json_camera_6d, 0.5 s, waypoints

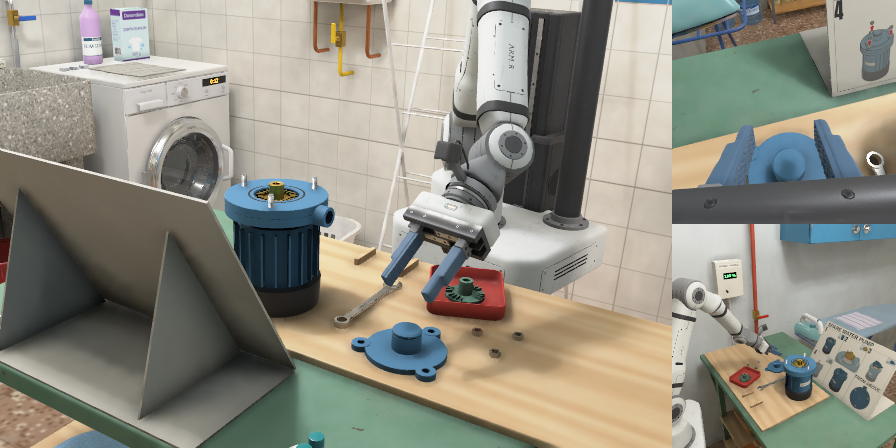R 92 72 900, -58 74 -36, -73 -26 63, 52. Base. Camera 493, 3 -94 -35
{"arm": {"position": [0.092, 0.072, 0.900], "rotation": [-0.372, -0.624, -0.687, -0.726, -0.264, 0.634], "gripper": 0.052}, "base": [0.000, 0.000, 0.000]}

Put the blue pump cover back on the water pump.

{"arm": {"position": [0.089, 0.142, 0.927], "rotation": [-0.367, -0.633, -0.682, -0.727, -0.263, 0.634], "gripper": 0.052}, "base": [0.000, 0.000, 0.000]}
